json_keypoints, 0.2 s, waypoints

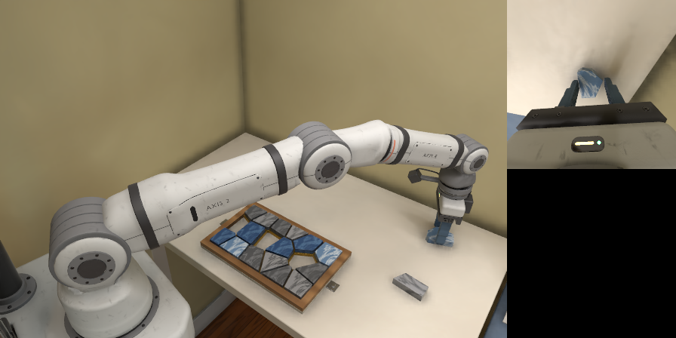R 779 -243 26, 1 0 -100, 84 54 0, 49. Camera -22 -525 729, 51 64 -57, 77 -64 -3
{"arm": {"points": [778.4, -243.4, 146.0, 750.2, -262.1, 25.9, 808.0, -224.7, 26.2]}}

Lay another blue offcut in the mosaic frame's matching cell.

{"arm": {"points": [778.5, -243.4, 146.0, 765.6, -252.2, 25.9, 792.7, -234.7, 26.1]}}
